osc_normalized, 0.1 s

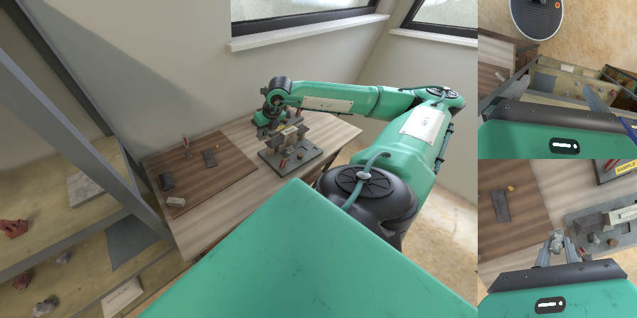R 439 -473 1050, 23 -7 -97, -26 -97 0, 27. L 315 278 1222, 0 0 -100, 0 100 0, 110. Base. Head -41 48. Camera 112 -53 1478, 50 -44 -75, -66 -75 0

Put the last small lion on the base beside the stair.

[-0.073, -0.131, -0.006, 0.002, 0.000, 0.020, 0.99, 0.000, 0.000, 0.000, 0.000, 0.000, 0.000, -1.00, 0.000, 0.000, 0.000, 0.000, 0.000]
